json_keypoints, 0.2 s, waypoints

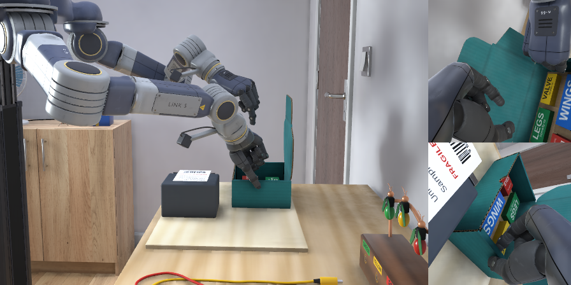R 564 -123 70, 47 -1 -88, 1 100 0, 0, tips 15 38 124, 16 56 125, 7 45 62, -10 43 56, -22 42 51. L 541 7 197, 37 11 -92, -70 69 -20, 13, tips 15 -27 124, 15 -66 125, 6 -44 74, -10 -40 66, -21 -39 59. Base. Camera 524 -1268 347, -5 99 -16, 100 5 0
{"right": {"points": [507.4, -122.1, 176.2, 563.5, -133.1, 70.2, 563.8, -113.1, 70.1], "thumb": [15.2, 38.2, 124.0], "index": [16.1, 56.4, 124.9], "middle": [6.5, 45.3, 62.4], "ring": [-9.9, 42.9, 55.9], "little": [-21.7, 41.8, 50.7]}, "left": {"points": [496.5, -5.9, 307.8, 529.1, 18.1, 193.6, 552.1, -4.5, 200.2], "thumb": [15.4, -27.1, 124.5], "index": [15.3, -66.4, 125.2], "middle": [6.4, -43.7, 74.3], "ring": [-9.9, -40.4, 66.3], "little": [-20.9, -39.1, 59.4]}, "base": [0.0, 0.0, 0.000]}

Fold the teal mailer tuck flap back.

{"right": {"points": [507.6, -122.4, 175.4, 563.6, -133.4, 69.4, 563.9, -113.4, 69.4], "thumb": [18.5, 67.6, 110.0], "index": [21.9, 28.3, 110.2], "middle": [6.5, 45.4, 62.3], "ring": [-10.0, 43.1, 55.8], "little": [-21.4, 41.8, 50.7]}, "left": {"points": [520.5, -8.3, 348.3, 548.9, 11.9, 232.3, 574.4, -7.7, 239.8], "thumb": [15.3, -27.0, 124.4], "index": [15.3, -66.1, 125.2], "middle": [6.3, -43.6, 74.7], "ring": [-9.9, -40.4, 66.6], "little": [-20.6, -39.1, 59.5]}, "base": [0.0, -0.1, 0.000]}
